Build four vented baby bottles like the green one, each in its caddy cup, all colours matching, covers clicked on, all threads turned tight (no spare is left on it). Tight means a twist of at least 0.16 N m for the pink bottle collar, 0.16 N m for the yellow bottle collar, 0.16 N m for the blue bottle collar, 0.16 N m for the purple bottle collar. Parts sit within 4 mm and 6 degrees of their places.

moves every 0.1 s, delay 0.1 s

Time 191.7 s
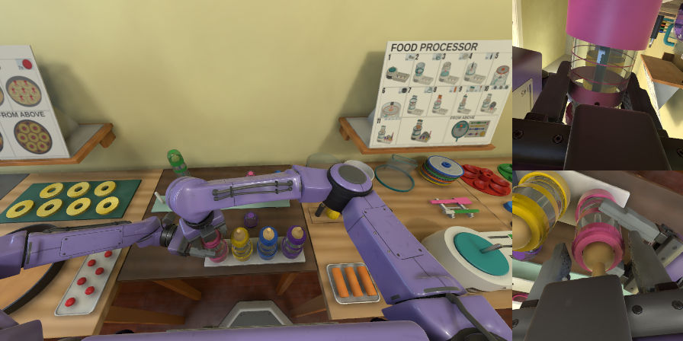C547 R468626298500600500428500431066e551581309 L472636297598515488512500599057e373571261

R500500500500458500481
R500500500500475500500
hold
hold
R500500500500502500500
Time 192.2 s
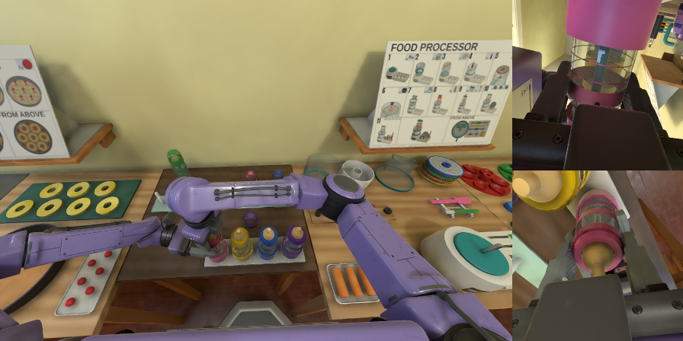C547 R468626298500600500469500405055e550586308 L472636298598515488512500599057e373571261

R500501500500514500500e502496501
R500501500501530500490e502490502
R500501500501548500500
R500501500501561500500e504477503
R500501500500568501500
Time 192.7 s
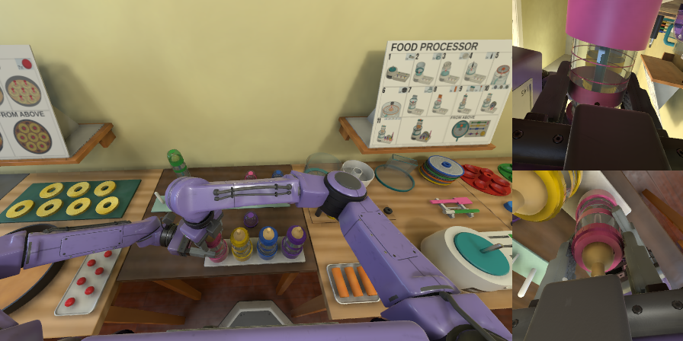C547 R468626298500600500443500418054e551582308 L472635297598515488512500599057e373571261

R501501500500570501500e503473501
R501501500500570501500e501471500
R500501500500570500500e500472499 Le500501500
R500501500500570500500e499472498
R500501500501570500500
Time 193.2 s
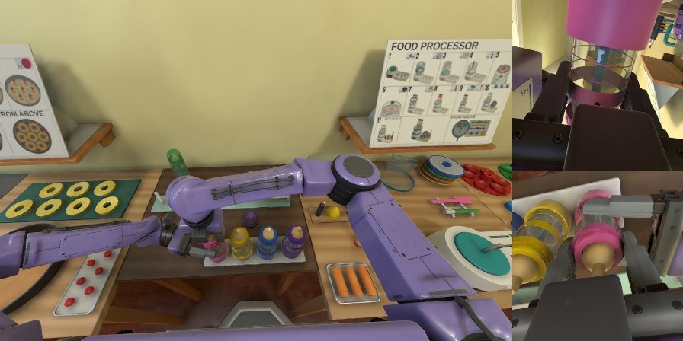C547 R468625298500600500400500506054e551569309 L472635297598515488512500599057e372571260

R500501500501570501500e499471496
R500501500501571501500
R500501500501571501500e497472493
R500501500501571501500
R500501500501570500500e494471490
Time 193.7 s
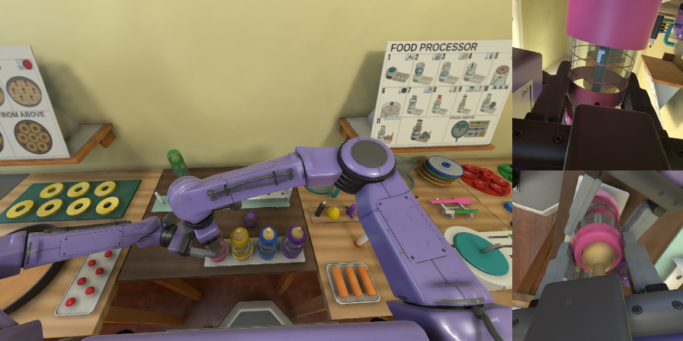C547 R468626298500600500457500590054e550557307 L472636297598515488512500599057e372571261

R500501500501570500500
R500501500501570500500e492470487
R501501500501570500500
R501501500501570500500e489471483
R501501500501570500500
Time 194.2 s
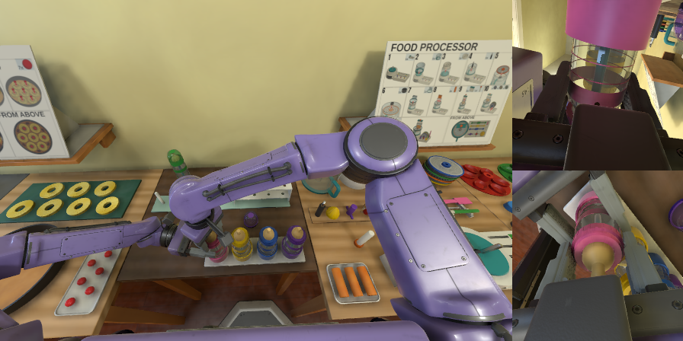C547 R468626298500600500557500582054e548544302 L472636297598515488512500599057e373572261

R500501500501570500500e486472479
R500501500501570499500
R500501500500570499500e483475475
R500501500500569500500
R500501500501560500500e485481477
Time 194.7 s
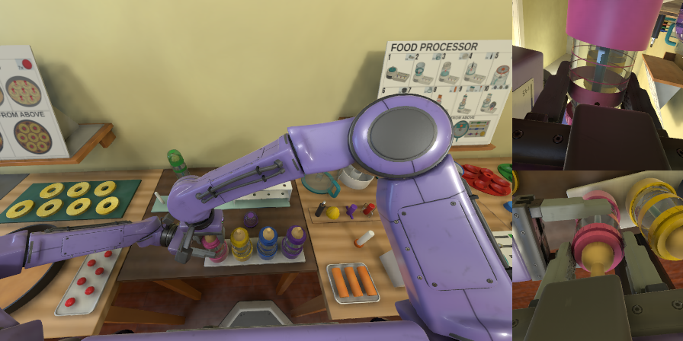C547 R468626298500600500600500492055e542531292 L472636297598514487513500599058e373572261

R500501500500548500490
R500500500500529500500
hold
hold
hold
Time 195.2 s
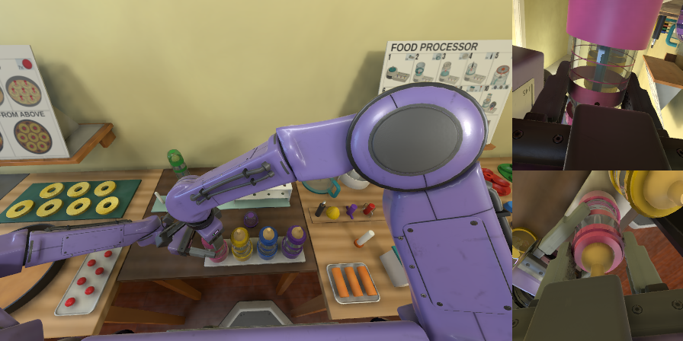C547 R468627298500600500576500435054e537526285 L472635297598515487513500599057e373571261

hold
hold
R500500500500501500514 L500500500500499500523
hold
hold
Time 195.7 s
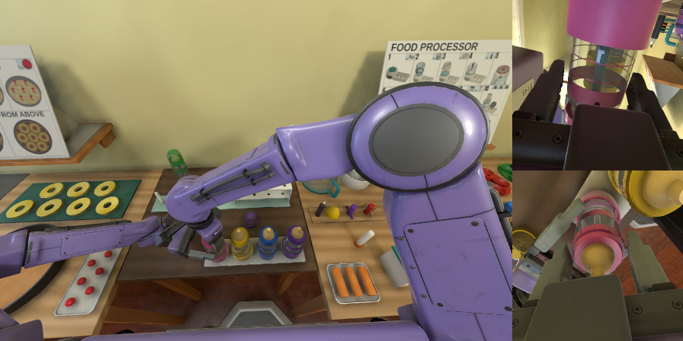C547 R468627298500600500576500435068e537526285 L472635297598515487513500599080e373571261

hold
R501491500 L492499501
R501476500 L477496503
R509459505e522485494 L464486505505500502500
R522448513e536481494 L459471505514502505500
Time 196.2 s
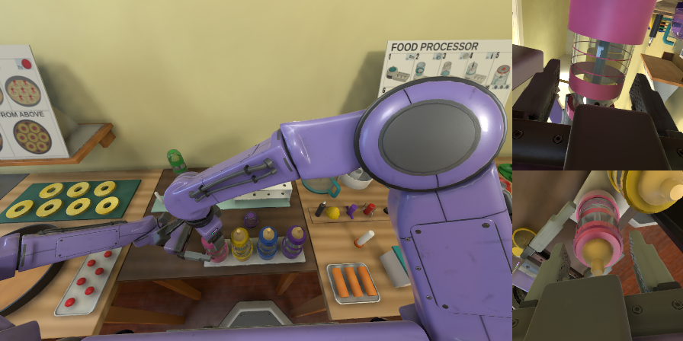C547 R468622298500600500575500434068e538524284 L467635298598515488512500599080e372571259

R539449524500501500500e549483497 L469456507527505509500
R553460533e555487500 L486446512539509514500
R563473540e557494502 L504450523548513518500
R567483544e556499502 L517463538551517520500
R568487546500501499510e554503501 L524483552550520521500
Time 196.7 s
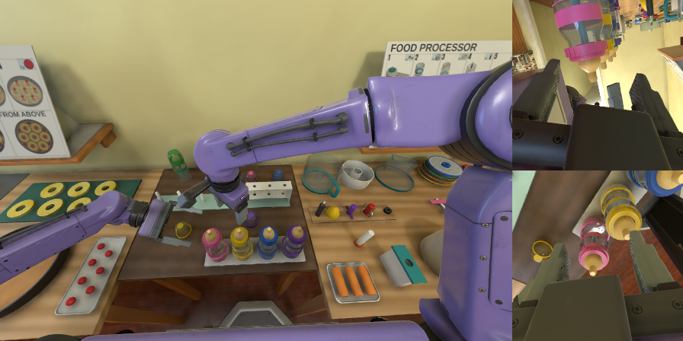C547 R487604310499600501575501434068e558518284 L459616304592537491526457586080e367575239

R568489546e552506500 L530499563546522520500e529440575
R562489541e545508498 L533510568543524520500e540453578
R552491532e535508498 L535515569540526519500
R536494522 L534517569537527519500
L533517570535529520500
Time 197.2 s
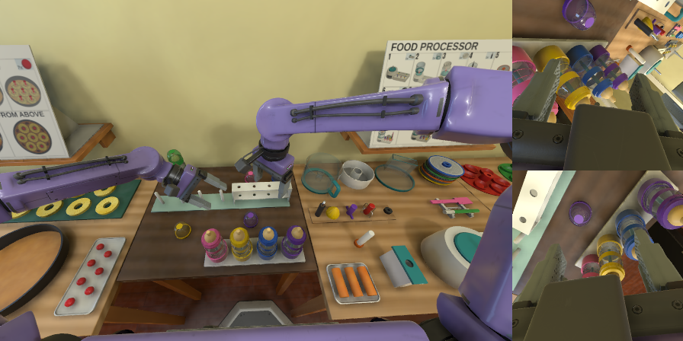C547 R514599328500600500574501433078e581521283 L473618333571570496569431522080e384551274

L533518570533530521500
L533517570532532521500
R500500500 L532518570529534522500
L532518570527536523500e579519543
L530524567525538525500e583529536
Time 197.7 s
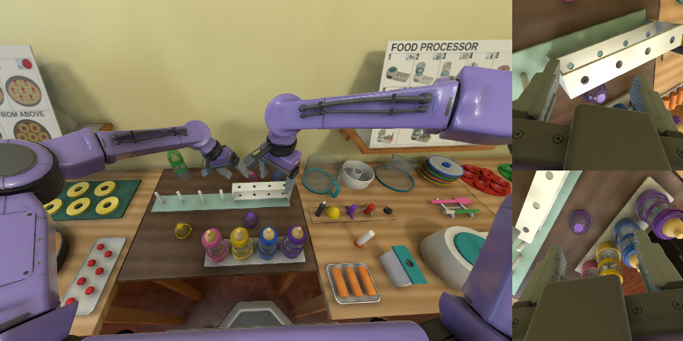C547 R516599329500600501574500433078e582521283 L486624361548588503582456463080e408549293

L526533561524541527500e585540528
L518540546519537524500
L509542527513527518500
L502533511507515511500
L498520503504506505500
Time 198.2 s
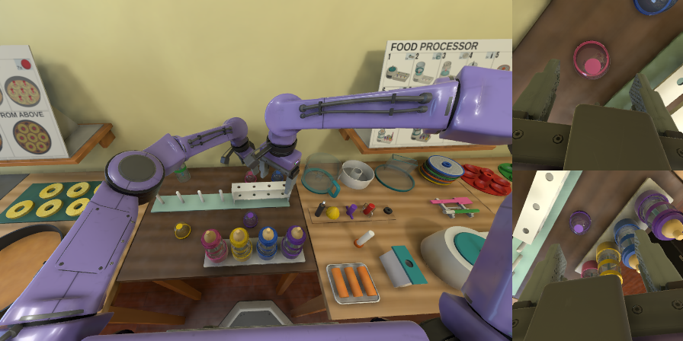C547 R516599329500600501574500433078e582521283 L494639381521597510557497418080e440565304

L497508500502502502500
hold
hold
hold
L500516501
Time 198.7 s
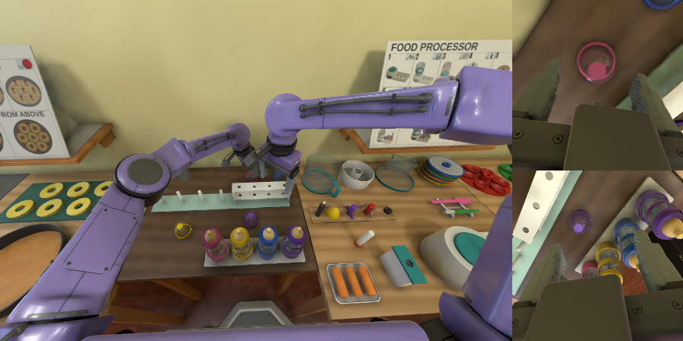C547 R516599329500600501574500433078e582521283 L494642381518598512554500416080e443567305

L500530501500500499500
L501541500
L500538500
L500525500
L500512500501499500464
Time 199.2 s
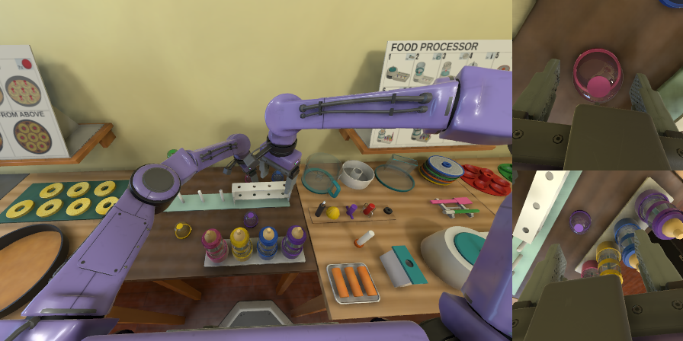C547 R516599329500600501574500433078e582521283 L494655382519597512554500416080e445574305

hold
hold
L500500500500500500500
L500498500
L500485500500502500500
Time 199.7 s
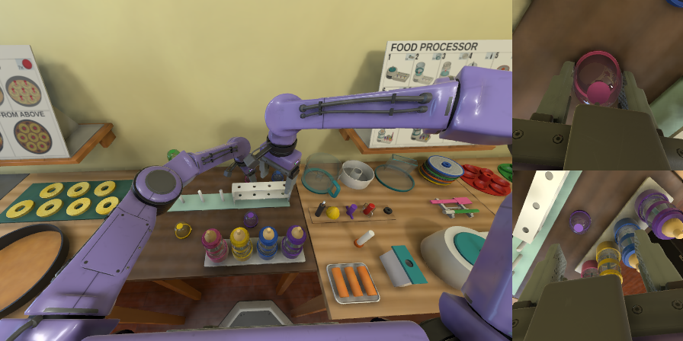C547 R516599329500600501574500433078e582521283 L494656382519597513555500416051e446576305

L500469499500504500500
L499449496500507500490
L497438490499510501500e479463497
L493435478499513501500
L489440464499514501500
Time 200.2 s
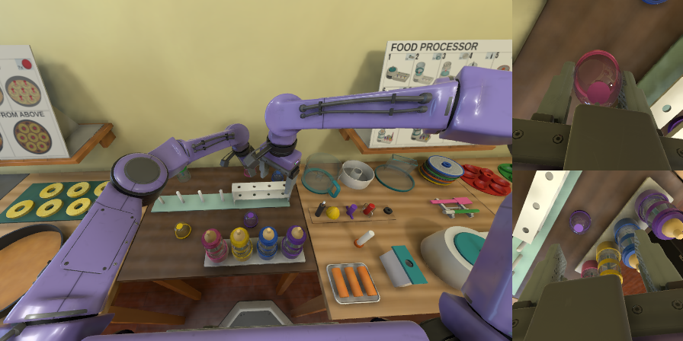C547 R516599329500600501574500433078e582521283 L494639380519597511547501412050e442567305

L484452449499514500500
L480463438499514500500
L478473431499513500500e444464473
L478477429499513500500e447471470
L478480429499512500500e450478468
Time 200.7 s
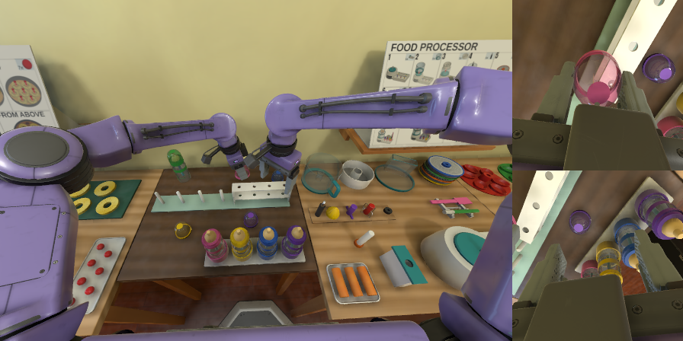C547 R516599329500600501574500433078e582521283 L487621357521597508529501404050e420546297

L478480430498512501500e454480465
L478481429498512501500e456485463
L478480429499512500500e458489461
L478481429499512500500e458493459
L478481429499512500500e460498458
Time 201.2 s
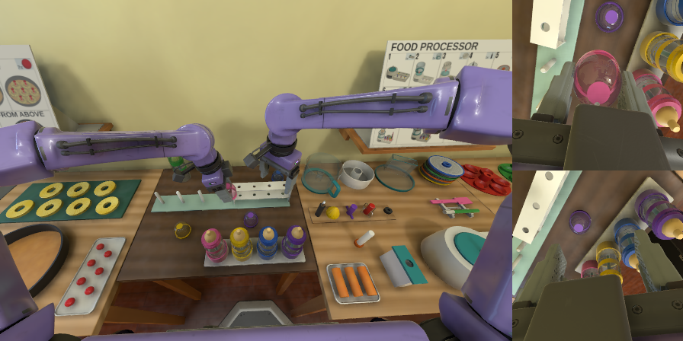C547 R516599329500600500574500433078e582521283 L477612327522597504512501401050e400538281

L478482430499513500500e462503457
L480486433499512500500e464509458
L485498449499510500500
L491510468498507500500
L496513487
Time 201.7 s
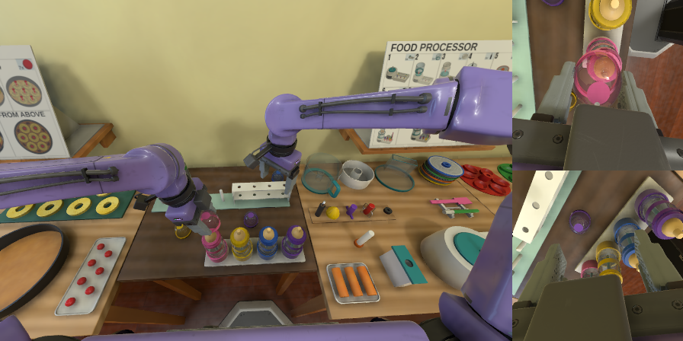C547 R516599329500600501574500433078e582521283 L469607300523597500495502400050e383539264

L499508497499502500500
L500503500
hold
hold
hold
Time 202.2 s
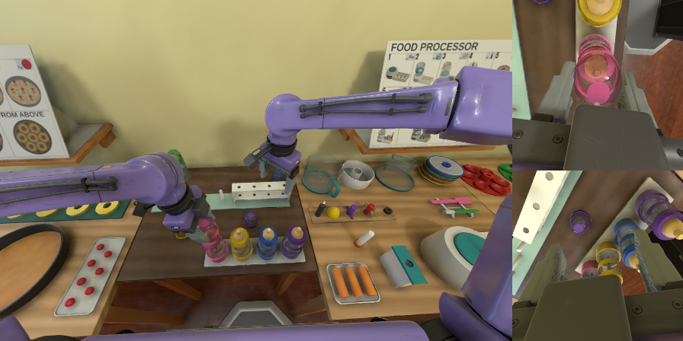C547 R516599329500600501574500433078e582521283 L469610298523597498492500400050e382541262

hold
L499512501
L498524501
L498531500
L498529500500500501500
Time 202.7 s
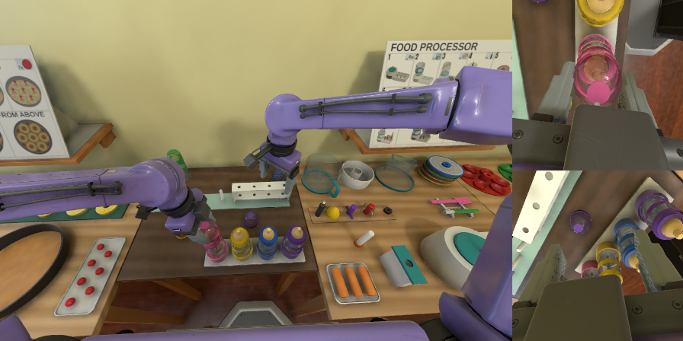C547 R516599329500600501574500433078e582521283 L468615298523597498492500400051e382542263

L499522500
L500516499
L500512500500500500490
L500512500
hold
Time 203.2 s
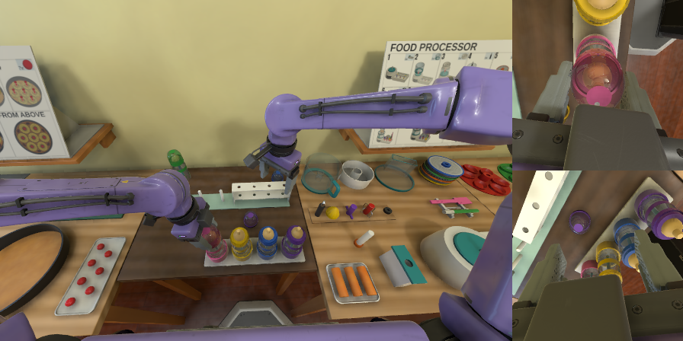C547 R516599329500600501574500433078e582521283 L468622298522597498492500400055e382544267

hold
L499509500
L499508500
L499503500
L499498500
L499493500
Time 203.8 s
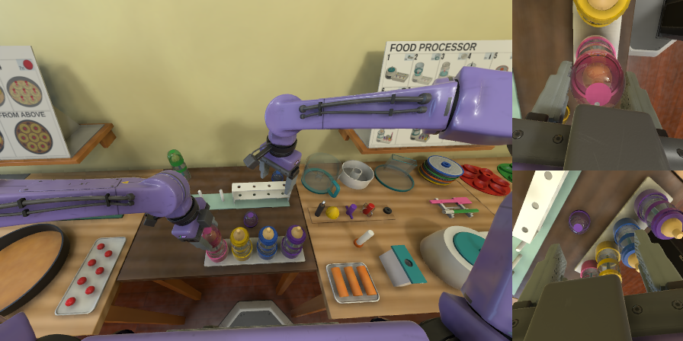C547 R516599329500600501574500433078e582521284 L468622298523597499492500400056e382545267

L499489500e499499497
L500489499
hold
hold
hold
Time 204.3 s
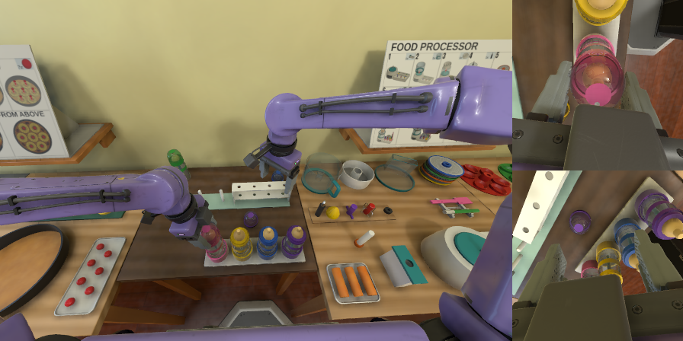C547 R516599329500600501574500433078e582521283 L468619298522597498492500400056e382544265

hold
L500506500
L500512500
L500512500
R499502500 L500506500500500500514
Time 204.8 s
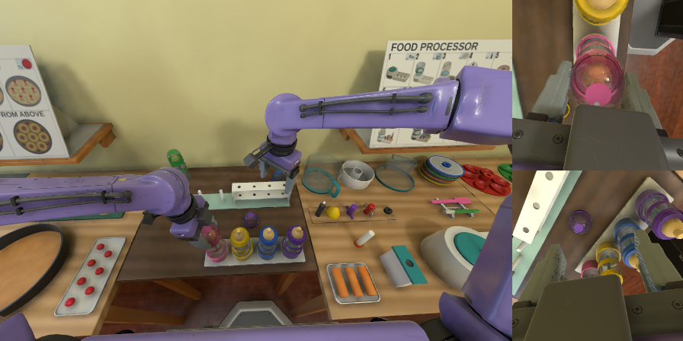C547 R516599329500600501574500433078e582521283 L468622298522597498492500400056e382545266

R494512500
R488525500
R480541499
R474552499e474516524
R470559499e469521527
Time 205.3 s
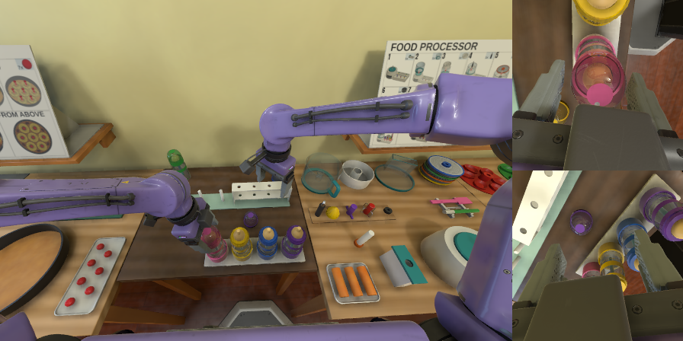C547 R512606329500600500574500433078e578522286 L468622298522597498492500400070e382545266

R469562499e466525528 L500498500
R470562499e464526525 L500484500
R472560499e464528522 L497468502
R478550499e471525517 L484457508500500503500
R486538499 L469461516500500506500
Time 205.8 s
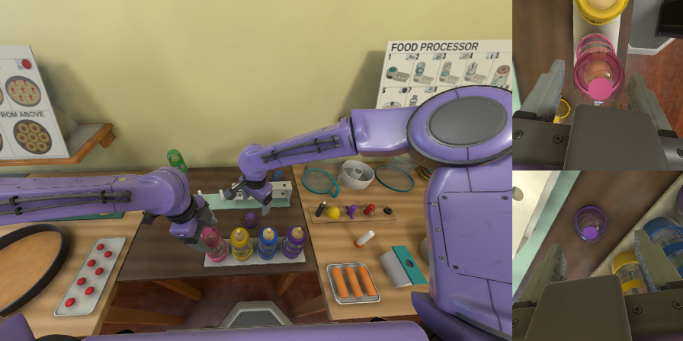C547 R500632328501600500574499433078e563533297 L468618298522597498492500400070e382544264

R492522499 L454486524501500508500
L445516529501500510500
L440541531501500511500e487525496
R500500501 L441552531500500511508e490526502
L447559528500500510500e492525505
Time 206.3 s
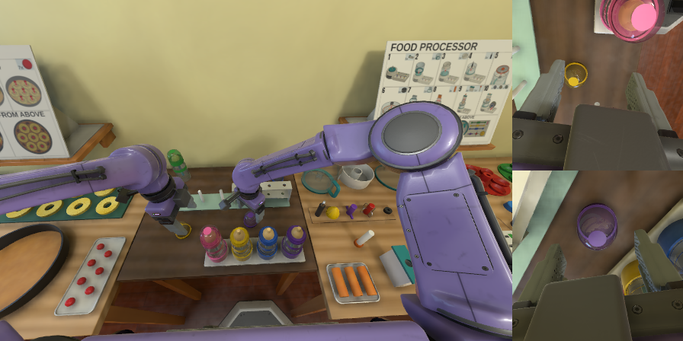C547 R496642328500600501574500433078e557538300 L449615308512599499492500400070e377547258

L455562523501500509500e496521508
L469558515501500507500e499518511
L482548508
L493531503
hold
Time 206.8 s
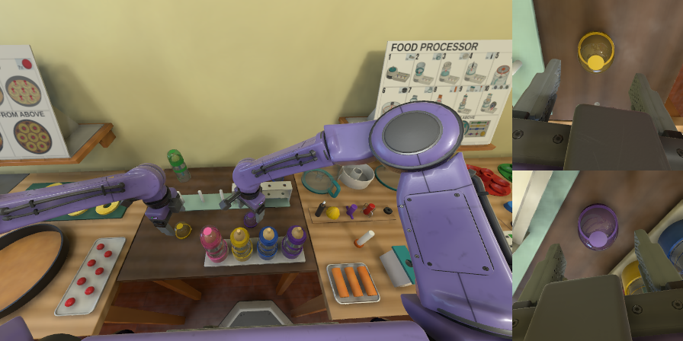C547 R496642328500600501574500433078e558538300 L432640317500600499492499400078e376557262

hold
hold
L500500499
R500502500
R500516500
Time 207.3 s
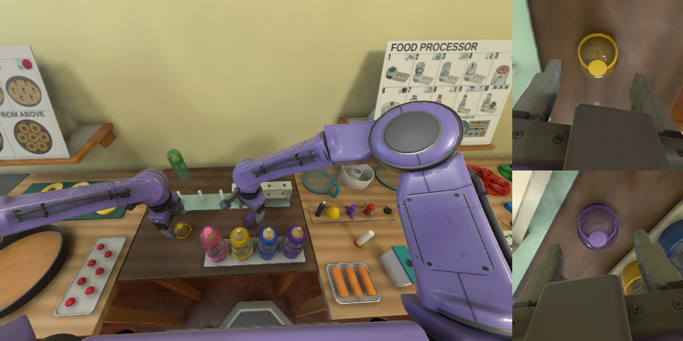C547 R496642328500600501574500433078e558538300 L432642317500600500492500400078e375557263

R500531500499500501500
R500540499e491524511
R500538499e492523510
R500525499e495515506
R500512500500500500466
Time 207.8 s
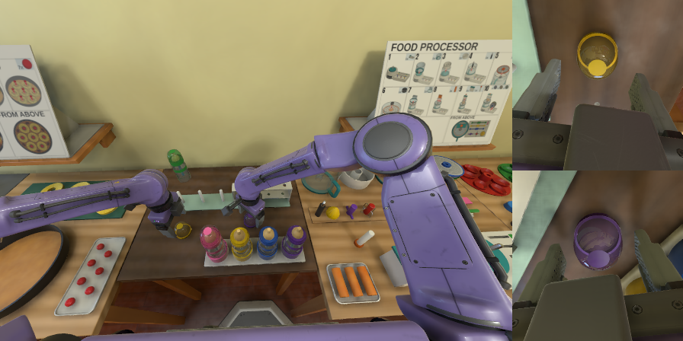C547 R496655328500600499574500433078e554546303 L431642317500600500492500400078e375557262

hold
hold
hold
R500497500
R500485500
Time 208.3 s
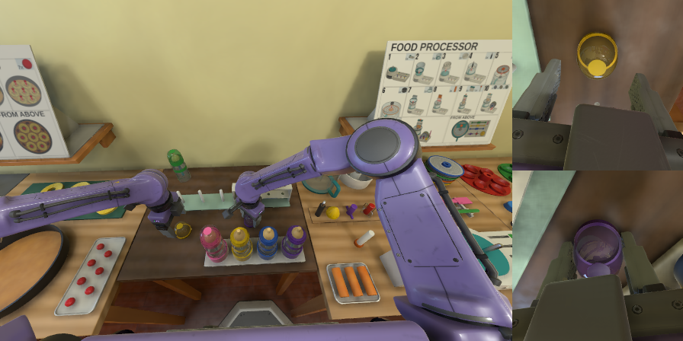C547 R496657328500600499574500433051e554546304 L431642317500600500492500400078e375557262

R501469499
R503449498e517472488
R506436495500500500490e524465483
R514431489e532462478
R524434482e537460472
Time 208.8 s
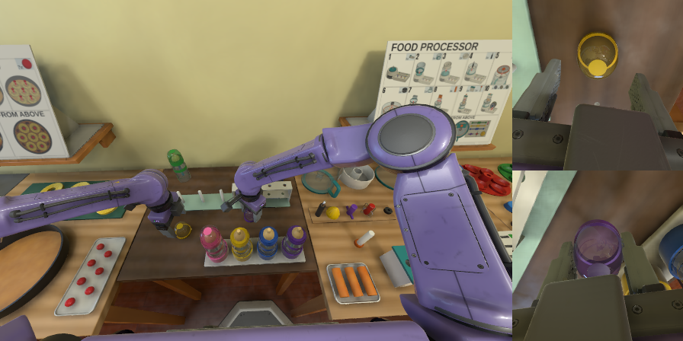C547 R497642328500600500574500433051e559538300 L432642317500600500492500400078e376557262

R534441473e545463467
R542448467e550467463
R547454462e554473459
R551459460e557479455
R553465459e558487451
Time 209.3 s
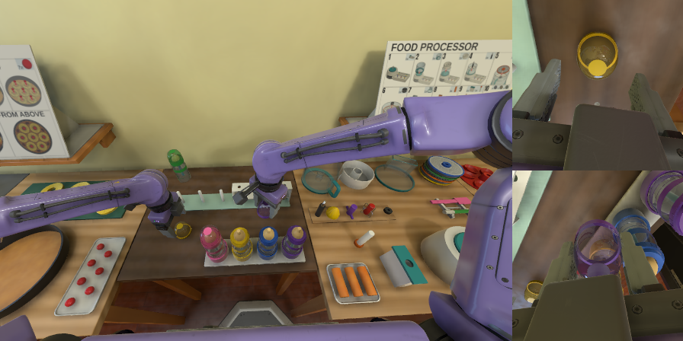C547 R511617317499600500574501433050e578522286 L432642317500600500492500400078e376557262

R551472460e557495451
R541490468e542502465
R527506478e526505482
R513513489
hold
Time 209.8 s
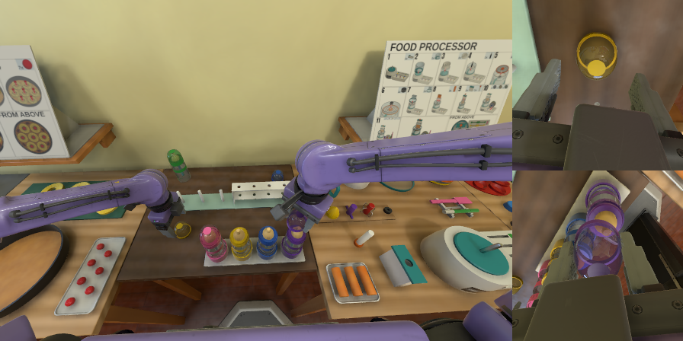C547 R530608302499600500574501433050e599520269 L431642317500600500492500400078e375557263

hold
hold
hold
hold
hold
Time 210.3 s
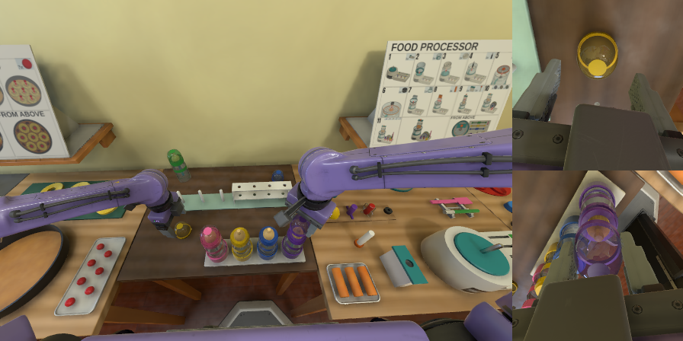C547 R531610301500600499574500433050e600520269 L431642317500600500492500400078e375557262

R501513500501500500500
R502525500
R502533499e494505516
R501529500e494506516
R500522500e495505513
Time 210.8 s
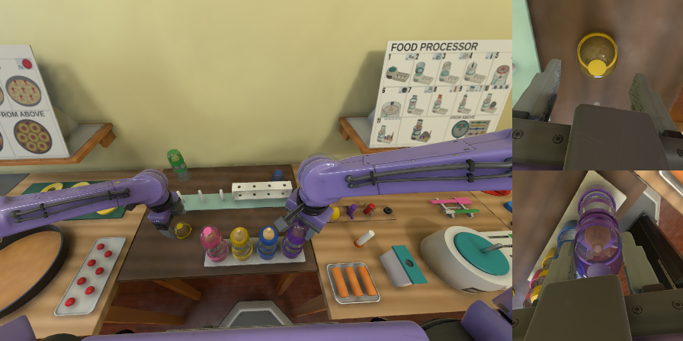C547 R531617301500600500574500433051e599521271 L431642317500600500492500400078e375557262

R500516500e495504509
R500513500500500500490
R501514499
R501515500
R501512501
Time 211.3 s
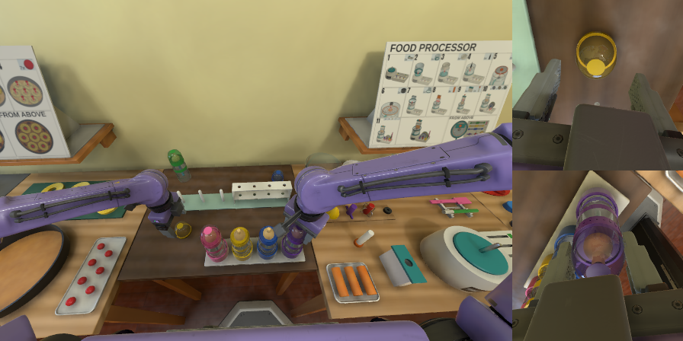C547 R531622301500600501574501433055e597522276 L432642317500600500492500400078e376557263

hold
R501511500
R501506500
R501501500
R501496501
R501492500
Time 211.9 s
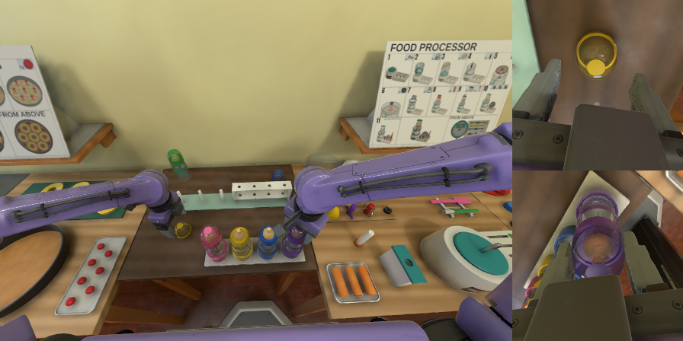C547 R531622301500600501574500433056e597522275 L432642317500600500492500400078e376557263

R501491500
hold
hold
hold
hold
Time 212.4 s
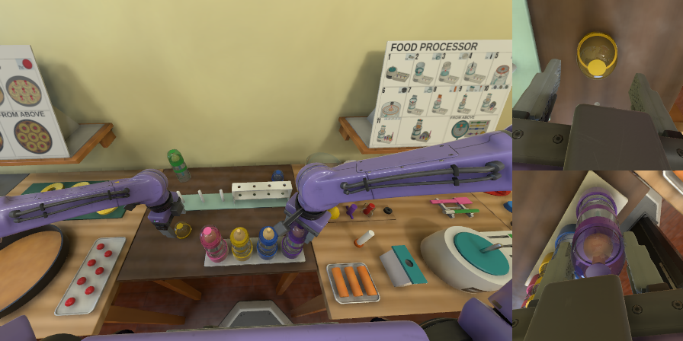C547 R531620301500600500574500433056e598521273 L431642317500600500492500400078e375557263

R500505500 L501516500
R500508499e499503506 L501531500
R500508499 L501542500
R500505500500500500514 L500539501
L500526501
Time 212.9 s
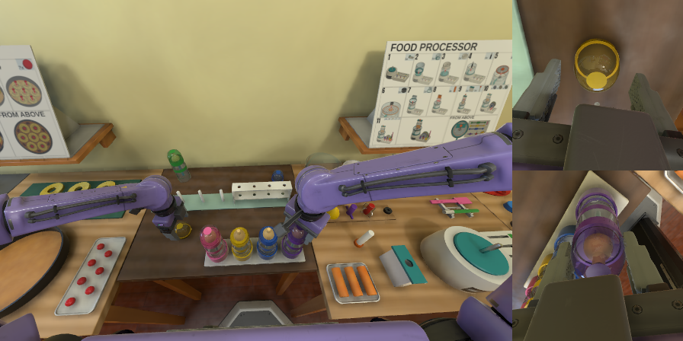C547 R531622301500600500574500433056e598522275 L432652317500600499492499400078e377559267

R500501500 L500512500501500500500
hold
L500499499501500500466
hold
hold
